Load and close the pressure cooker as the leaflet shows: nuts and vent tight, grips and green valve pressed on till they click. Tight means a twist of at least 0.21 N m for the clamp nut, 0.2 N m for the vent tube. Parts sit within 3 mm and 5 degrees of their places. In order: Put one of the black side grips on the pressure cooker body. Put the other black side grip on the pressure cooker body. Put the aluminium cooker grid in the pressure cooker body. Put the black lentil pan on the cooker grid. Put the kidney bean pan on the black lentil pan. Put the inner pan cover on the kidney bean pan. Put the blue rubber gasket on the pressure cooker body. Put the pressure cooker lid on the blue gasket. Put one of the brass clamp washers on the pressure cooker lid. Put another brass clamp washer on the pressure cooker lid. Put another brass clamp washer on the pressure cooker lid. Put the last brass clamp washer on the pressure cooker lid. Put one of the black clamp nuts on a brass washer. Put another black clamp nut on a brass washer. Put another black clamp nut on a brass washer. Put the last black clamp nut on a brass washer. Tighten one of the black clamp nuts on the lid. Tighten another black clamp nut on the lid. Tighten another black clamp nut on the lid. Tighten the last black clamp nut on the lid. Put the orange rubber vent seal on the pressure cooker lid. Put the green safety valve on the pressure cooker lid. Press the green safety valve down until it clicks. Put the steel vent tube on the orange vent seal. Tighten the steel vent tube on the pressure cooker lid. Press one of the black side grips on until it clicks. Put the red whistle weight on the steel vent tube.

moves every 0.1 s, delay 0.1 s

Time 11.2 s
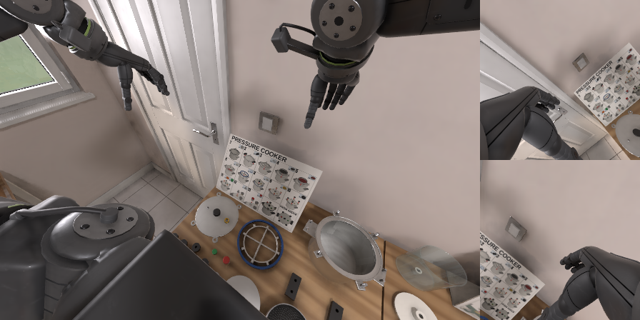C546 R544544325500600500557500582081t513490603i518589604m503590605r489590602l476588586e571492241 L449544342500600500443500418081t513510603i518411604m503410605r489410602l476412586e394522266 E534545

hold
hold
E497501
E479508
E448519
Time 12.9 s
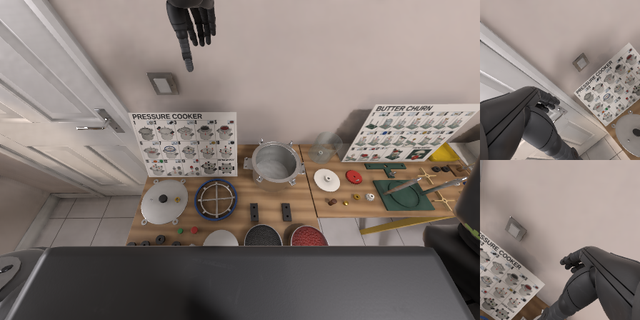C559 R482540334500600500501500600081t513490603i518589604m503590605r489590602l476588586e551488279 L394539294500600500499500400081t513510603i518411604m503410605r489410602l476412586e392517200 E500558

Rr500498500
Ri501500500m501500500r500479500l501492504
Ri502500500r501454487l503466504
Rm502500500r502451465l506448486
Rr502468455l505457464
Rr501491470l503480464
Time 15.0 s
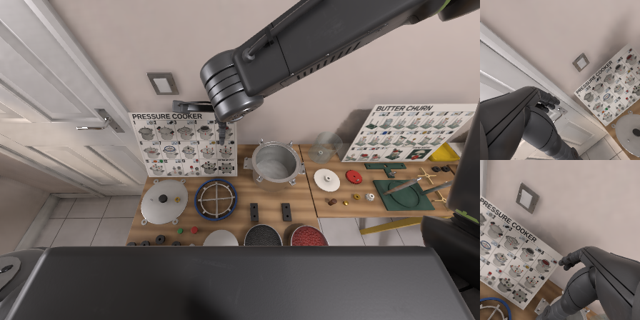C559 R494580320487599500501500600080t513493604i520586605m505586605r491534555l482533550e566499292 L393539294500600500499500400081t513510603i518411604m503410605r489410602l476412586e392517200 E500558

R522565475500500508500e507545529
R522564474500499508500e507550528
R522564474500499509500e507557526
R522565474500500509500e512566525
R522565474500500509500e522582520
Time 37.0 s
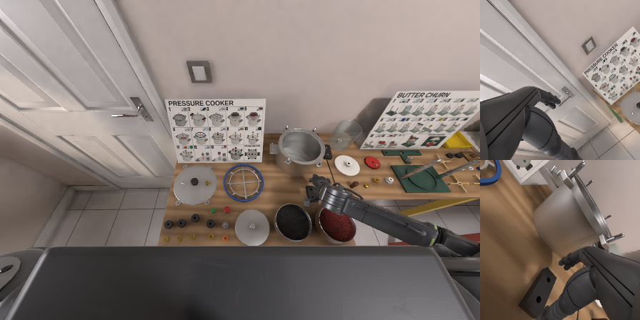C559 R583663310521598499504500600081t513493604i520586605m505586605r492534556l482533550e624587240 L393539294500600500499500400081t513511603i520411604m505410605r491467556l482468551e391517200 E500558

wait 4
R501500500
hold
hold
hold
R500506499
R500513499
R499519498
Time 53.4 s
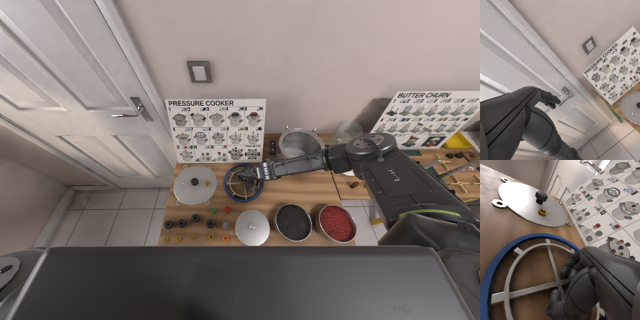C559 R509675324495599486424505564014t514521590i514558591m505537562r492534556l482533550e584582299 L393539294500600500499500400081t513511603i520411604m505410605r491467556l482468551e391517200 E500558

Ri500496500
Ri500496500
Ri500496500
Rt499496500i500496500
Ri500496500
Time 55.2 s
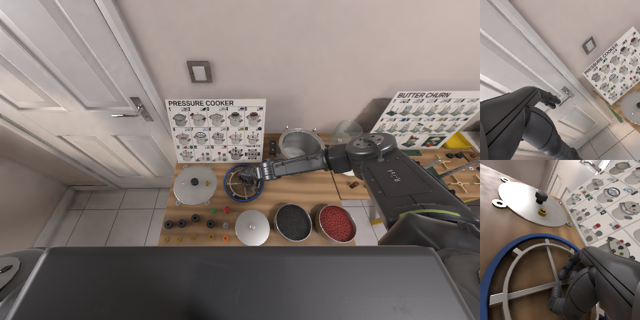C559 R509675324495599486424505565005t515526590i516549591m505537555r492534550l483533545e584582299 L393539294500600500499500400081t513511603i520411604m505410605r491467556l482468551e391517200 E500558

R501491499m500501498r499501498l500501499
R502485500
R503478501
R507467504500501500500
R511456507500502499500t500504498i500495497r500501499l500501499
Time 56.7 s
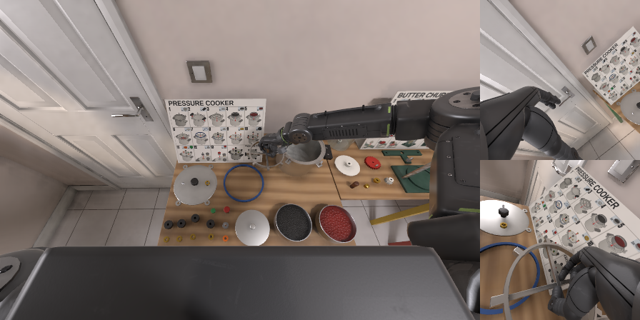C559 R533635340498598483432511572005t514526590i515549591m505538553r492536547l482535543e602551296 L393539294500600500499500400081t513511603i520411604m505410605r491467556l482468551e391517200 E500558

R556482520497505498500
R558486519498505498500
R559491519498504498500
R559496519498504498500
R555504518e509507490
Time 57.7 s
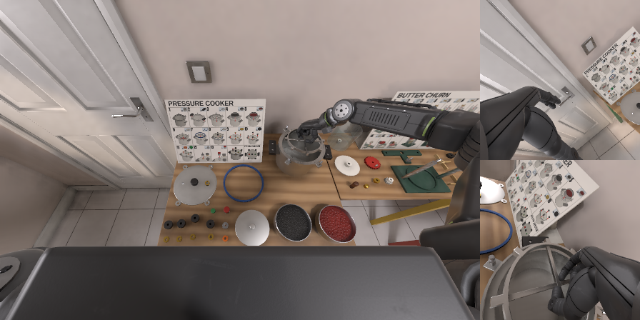C559 R572634353500597478439518577005t514526590i515549591m505538553r492536547l482535543e614554285 L393539294500600500499500400081t513511603i520411604m505410605r491467556l482468551e391517200 E500558

hold
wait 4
R500498499
hold
hold
hold
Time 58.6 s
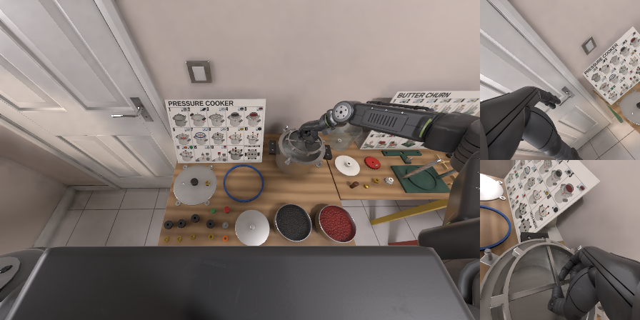C559 R573635353500598478439517578005t514526590i515549591m505538553r492536547l482535543e614555285 L393539294500600500499500400081t513511603i520411604m505410605r491467556l482468551e391517200 E500558

R498507500
R497515501500501500500
R497526501
R499533500
R500537500
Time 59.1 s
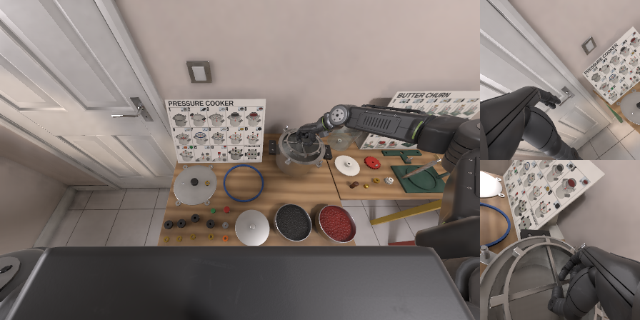C559 R572640354499597478440518578005t514526590i515549591m505538553r492536547l482535543e613558286 L393539294500600500499500400081t513511603i520411604m505410605r491467556l482468551e391517200 E500558

R501538499
R500538499e487522507
R500538499e486523507
R500538499e485524506
R501538499
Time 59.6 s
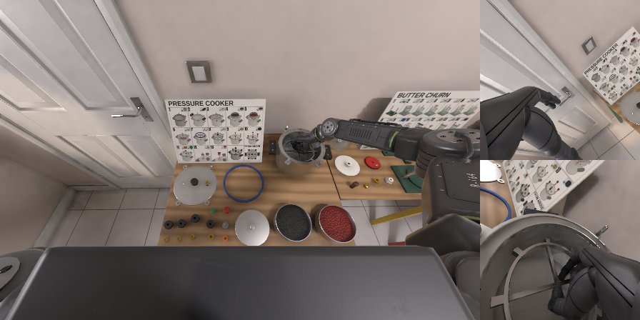C559 R572656354499597477440518578005t514526590i515549591m505538553r492536547l482535543e608567289 L393539294500600500499500400081t513511603i520411604m505410605r491467556l482468551e391517200 E500558

R500534499
R500529499
R500519499
hold
hold
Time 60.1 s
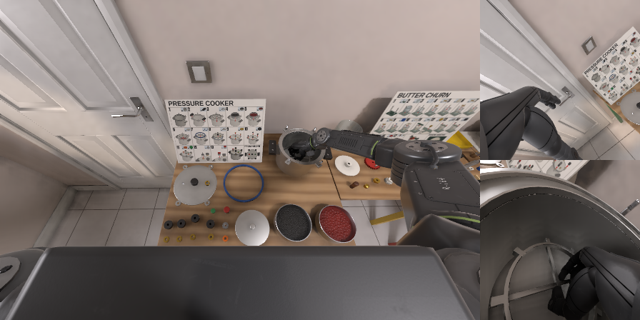C559 R572668354499597477440518578005t514526590i515549591m505538553r492536547l482535543e603576290 L393539294500600500499500400081t513511603i520411604m505410605r491467556l482468551e391517200 E500558

hold
R501499499501500500500
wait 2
R500499499
R500501499
R500504499
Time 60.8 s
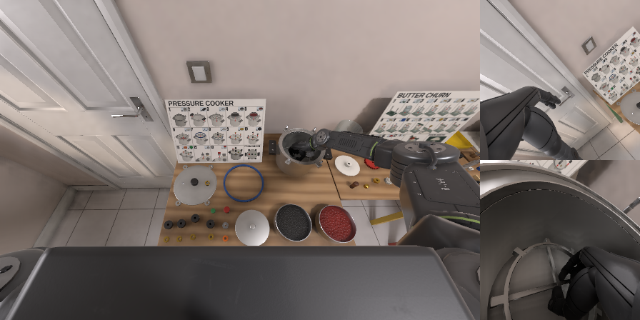C559 R572669354500598478440517578005t514526590i515549591m505538553r492536547l482535543e602577290 L393539294500600500499500400081t513511603i520411604m505410605r491467556l482468551e391517200 E500558

R500507499500501500500
R500508499
R500508499
R501508498500500500500
R501506499t501505498i501495498
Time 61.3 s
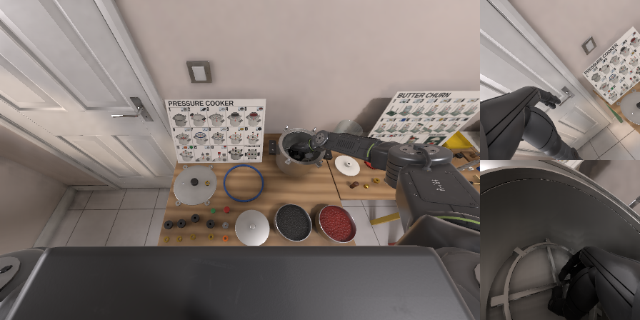C559 R572671354499598478441517579005t514526590i515549591m505538553r492536547l482535543e601579290 L393539294500600500499500400081t513511603i520411604m505410605r491467556l482468551e391517200 E500558

Rt500500499i500500501
R500501499t500499500i500501500
R500500499t500498500i500502500
Rt500497500i500503499
Rt500496500i499506500m500499504r500500502l500499501
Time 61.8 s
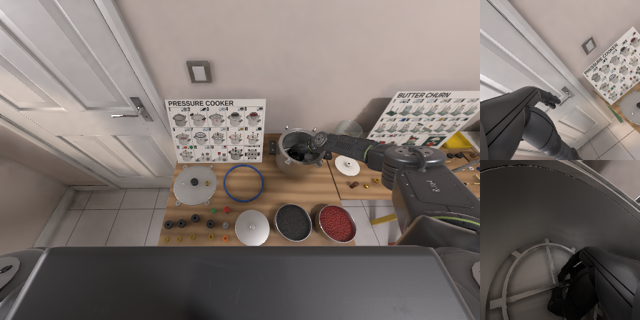C559 R572673354499598478440517578007t514525590i515550591m505538553r492536547l482535543e600581290 L393539294500600500499500400081t513511603i520411604m505410605r491467556l482468551e391517200 E500558

Rt500498500m500498506r500500503l500498504
Ri499504500m500499506r500499503l500499503
Rm500500505r500498505l501498503
Ri500501500l501499504
Rm500500502r500499504
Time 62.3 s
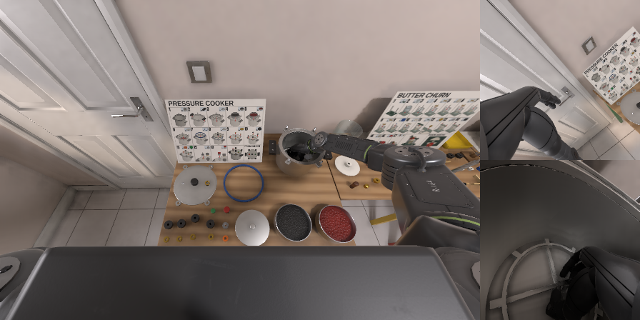C559 R572673354499598478440517578012t514522590i514557591m505536560r492535551l482533546e600581290 L393539294500600500499500400081t513511603i520411604m505410605r491467556l482468551e391517200 E500558

Rr500500502
Rm500500501
Rr500500501
R500498499
R500490499
R500480499
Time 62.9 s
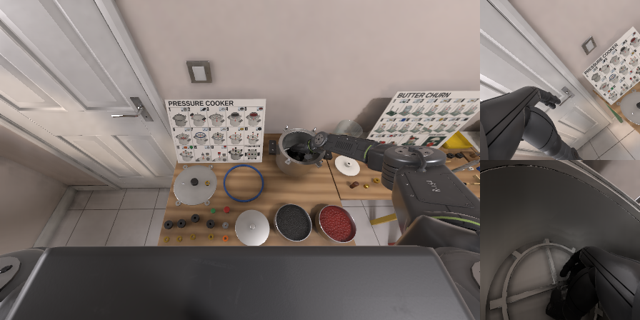C559 R572673354499598478440517578012t514522590i514557591m505536562r492534555l482532550e600581290 L393539294500600500499500400081t513511603i520411604m505410605r491467556l482468551e391517200 E500558

R501465499e516472501
R501454499e520464499
R501445499e521459498
R500441498e520460496
R500439498e518460494
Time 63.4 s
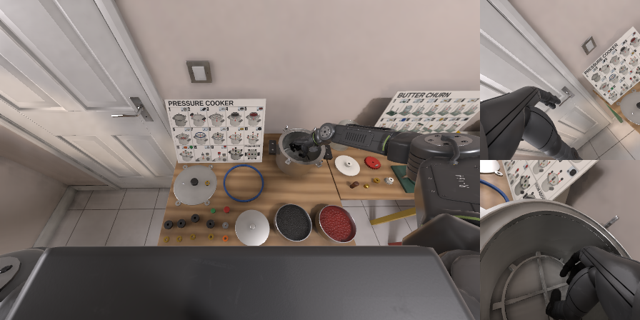C559 R572658354500598479441517579012t514522590i514557591m505536562r492534555l482532550e606570289 L393539294500600500499500400081t513511603i520411604m505410605r491467556l482468551e391517200 E500558

R500441498e516465492
R500449499
R500460499
R500475499
R500487499
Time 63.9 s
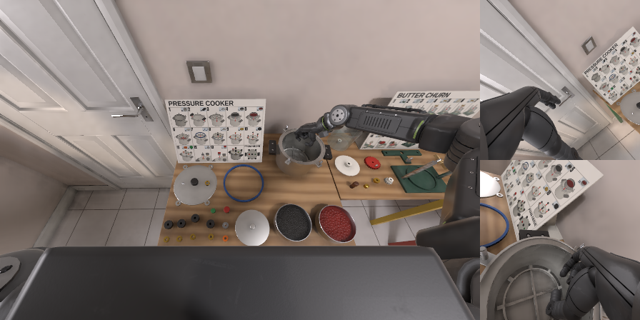C559 R572637354500598479441517579012t514522590i514557591m505536562r492534555l482532550e613557286 L393539294500600500499500400081t513511603i520411604m505410605r491467556l482468551e391517200 E500558

R500495499
hold
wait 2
Rt500499502i500502502m500500501
Rt500490509i499513505m499504510r500499504l500500502
Rt500472512i500534506m498521529r499507525l500500513
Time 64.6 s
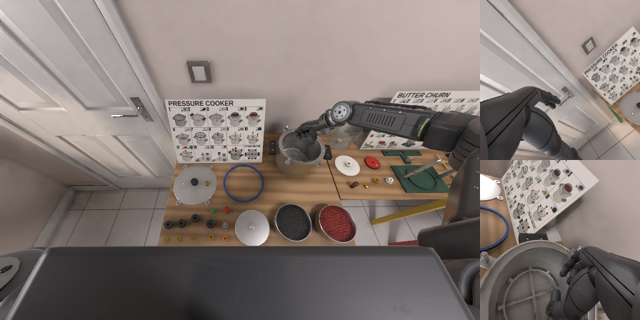C559 R572635354499598478440517578014t514521592i514558593m505536563r492534556l482532550e613555286 L393539294500600500499500400081t513511603i520411604m505410605r491467556l482468551e391517200 E500558

Rt500457503i503543499m498555532r496537540l497517534
Rt498459491i504537493m499567517r499565530l493552532
Ri503521491m500549500r499564508l490570506
Rt499489491i502509495m500523494l495552488
Rm500509495r500515494l499523485
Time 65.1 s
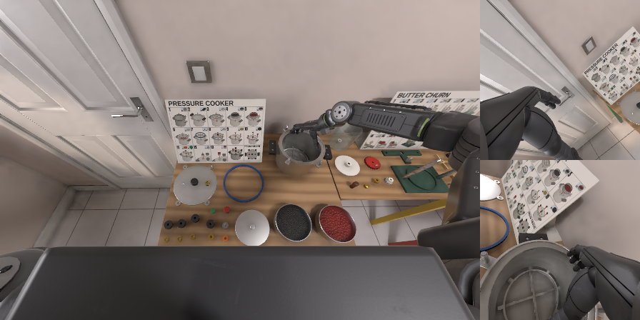C559 R572636354499598478440517578081t512472593i517609590m503604594r490598594l474591583e613555286 L393539294500600500499500400081t513511603i520411604m505410605r491467556l482468551e391517200 E500558

Rt501498497r500509495l501507493
R500496494t500502502m500501500r500502500l501502499
R500491484500499500500t500504503i500497502m500498502
R500485469501498501500t500501501m500498502r500499501
R500480453502497501500t500504503i500495504m500495504r500495504l501497503
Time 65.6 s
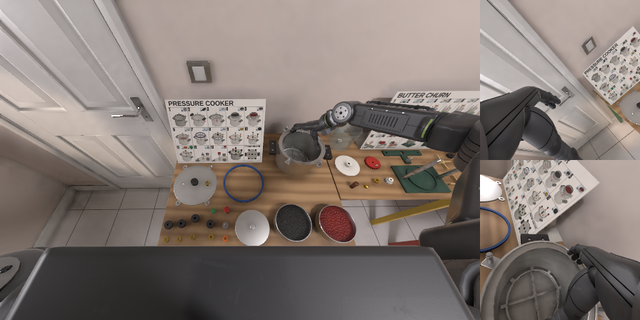C559 R572634352500598478440517578081t513472592i518609590m503609592r490608590l475602573e614555284 L393539294500600500499500400081t513511603i520411604m505410605r491467556l482468551e391517200 E500558

R500479440504496501500t500508506i500491507m500495504l501495505e532486454
R500482430504495502500t500508506i500491507m500495504r500495504l501495504e533490445
R499489427504494502500t500508505i500490507m500492506r500495503l500495504
R496498428504493502500t500506504i500495503m500495504r500495503l500497503
R492509431504493502500t500505503i500495503m500495503r500495503l500497502
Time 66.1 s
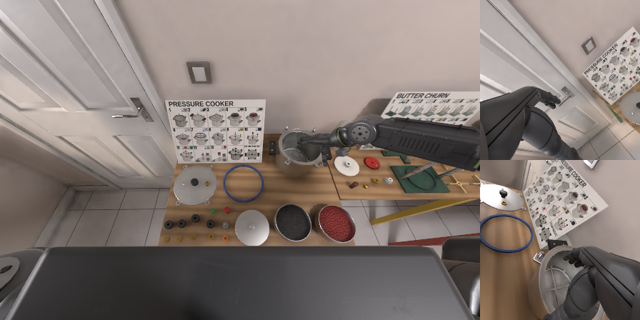C559 R572628328499599484435512575081t513481598i518597600m503600599r490601595l477593582e626551267 L393540294500600500499500400081t513511603i520411604m505410605r491467556l482468551e391518200 E500558

R486519434505493502500t500504502i500496502m500494503r500496503
R482528435505493502500t500500499m500497501r500495503e508515464
R478534436505493502500t500495497i500499501m500498501r500499501e505515473
R477537438504493502500t500501500m500498501r500498502
R475538439504494502500t500505502i500498501r500499501
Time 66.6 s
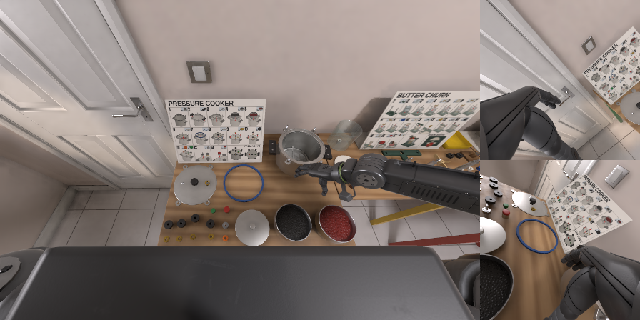C559 R566637303499600491428505570081t513483599i518593602m503595602r490595599l477591583e631555249 L393539294500600500499500400081t513511603i520411604m505410605r491467556l482468551e391517200 E500558

R475538441503494502500t500500501i500499500
R475537443503495502500t500499500i500499500
R478533452502496502500t500507502i500496501m500497501
R483529465t500502501i500501500m500500501
R489521478501499501500m500501500
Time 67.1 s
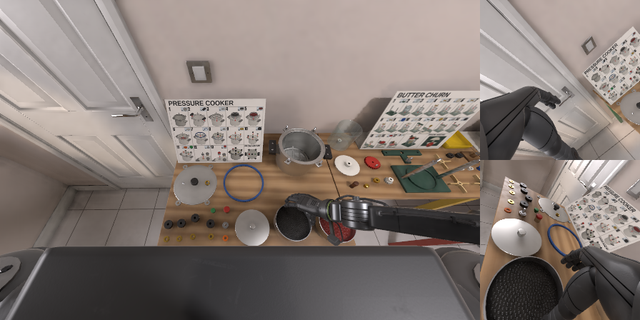C559 R556652282497600495424501565081t513488602i518590603m503592604r490594600l477591583e631561248 L393539294500600500499500400081t513511603i520411604m505410605r491467556l482468551e391517200 E500558

Rt500497499
hold
hold
hold
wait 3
R501501500
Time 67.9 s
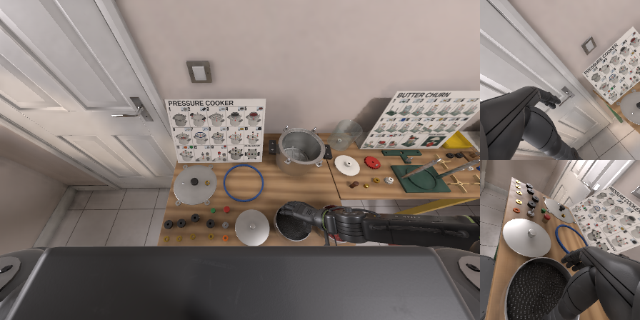C559 R554656278497600496424500564081t513486601i518593602m503593603r490594600l477591583e630565250 L393539294500600500499500400081t513511603i520411604m505410605r491467556l482468550e391517200 E500558

hold
hold
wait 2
R500507500
R500514500
R500520500
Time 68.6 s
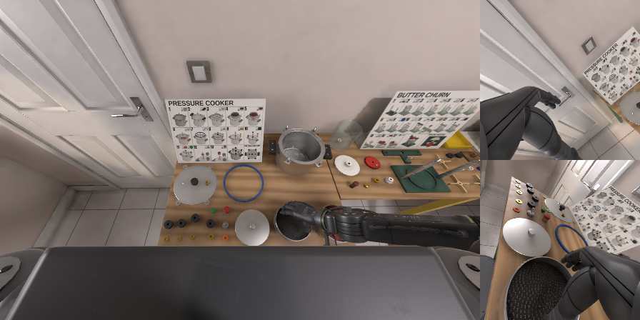C559 R554656278497600496424500565081t513486601i518593602m503593603r490594600l477591583e630566250 L393539294500600500499500400081t513511603i520411604m505410605r491467556l482468550e391517200 E500558

R500521500
R500517500
R500513499t500497498i500503498m500503498r500503498l500503498
R501508499t500496498i500504498m500504498r500504498l500504497
R501505499t500497499i500503499m500502499r500502499l500502498
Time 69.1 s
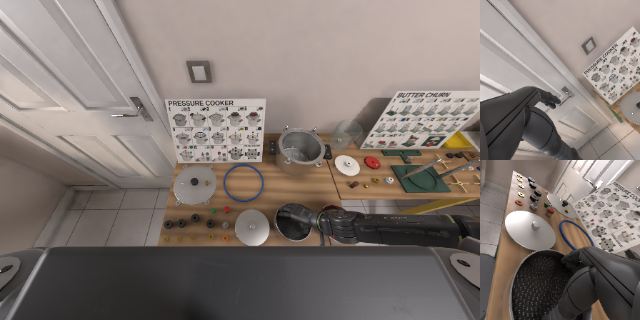C559 R554664278497600496424500564081t513486601i518593602m503594603r490594600l477592583e628570252 L393539294500600500499500400081t513511603i520411604m505410605r491467556l482468551e391517200 E500558

R501504499t498495497i500505496m500505496r500505496l500505496
R500503499t500498499i500501499m500502499r500503498l500502499
R500503499t500494496i500506495m500507495r500508494l499505495
R501503499499500499500t500496497i500503497m500505497r500507496l500502498
R501502498498500497500t500489492i500508494m500511492r500512492l499504496
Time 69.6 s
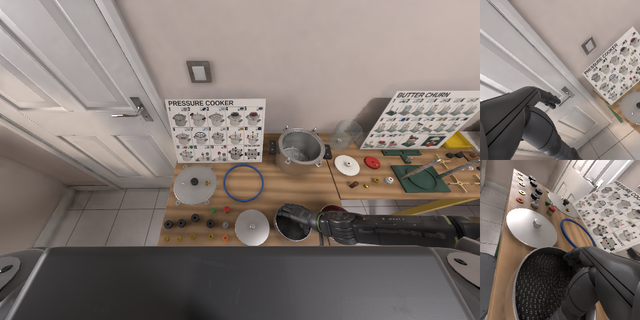C559 R554665278497600496424500565081t512481599i518599598m503598600r490598597l476597578e628571252 L393539294500600500499500400081t513511603i520411604m505410605r491467556l482468551e391517201 E500558

R502502498496500496500t501489493i500503499m500508496r499510494l499503497
R503501497496500495500t502483485i500507495m500514491r499513491l499504496
R503501497495500495500t503479481i500509493m500515489r499516487l498506493
R504502496496500495500t504475479i500509492m499515488r498516488
R504501496496499495500t504471477i500508493m499515489r498516486
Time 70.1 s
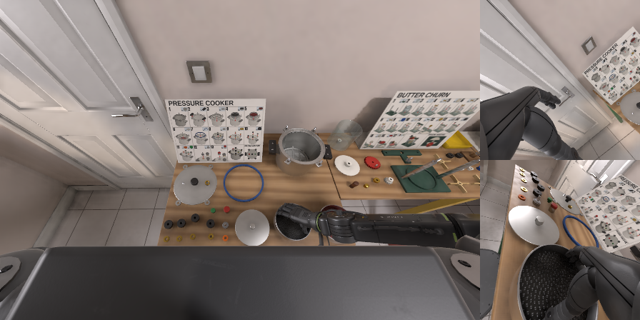C559 R555666277501600492424505565081t510488600i518606593m504605594r491604592l475602573e628571254 L393539294500600500499500400081t513511603i520411604m505410605r491467556l482468551e391517200 E500558

Rt504467473m499514490r497516487
Rt504463469i500507494m499514491r497516487
Rt508460465
Rt509459464m498514492r497516487
Rt510459462r497516486
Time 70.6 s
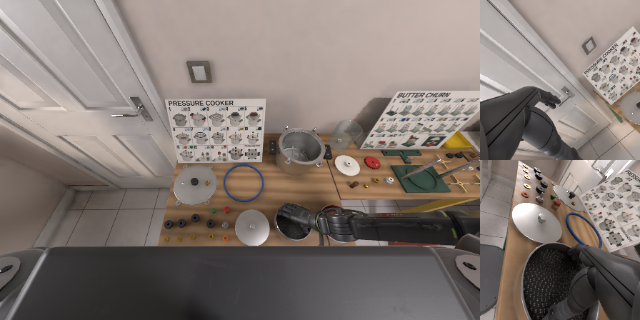C559 R556666276504599490424510564081t508492601i517609590m504608590r491608589l474606569e628571255 L393539294500600500499500400081t513511603i520411604m505410605r491467556l482468551e391517200 E500558

Rt511458462m498514492r496516486
Rt513458462m498514491r496517485
Ri501507495m498515491
R501500499t512458462r496518484
R501496499t511458462
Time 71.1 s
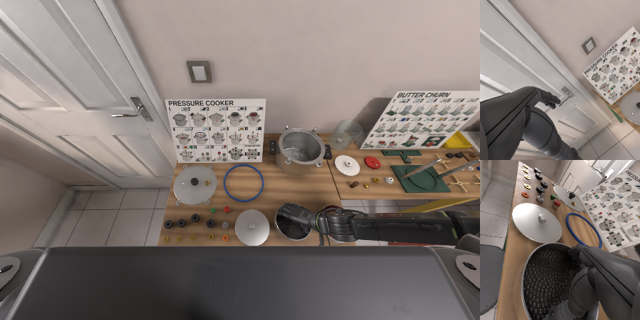C559 R556666276504599490424510564081t507492601i517610589m504609591r490608589l474606569e628570255 L393539294500600500499500400081t513511603i520411604m505410605r491467556l482468551e391517200 E500558

R501491500i502506495r496518483
R501486502t510458462m498515490r496518482
R502478507r496519481
R504469515500501500500t510459463m498516489
R508463523t510459463i503508494r495520480
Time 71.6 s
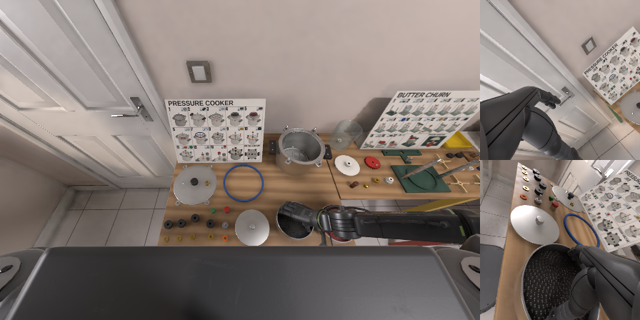C559 R557661277505599489424511564081t505491601i517609590m503609592r490608590l474606569e628568254 L393539294500600500499500400081t513511603i520411604m505410605r491467556l482468550e391517200 E500558

R511460531t510459463m498516488r495520479
R513459536t509459463r495521479
R514458538501501500500m498517488r495521478
R513457538i504508493m498517487
R512456537502501500500r495521477
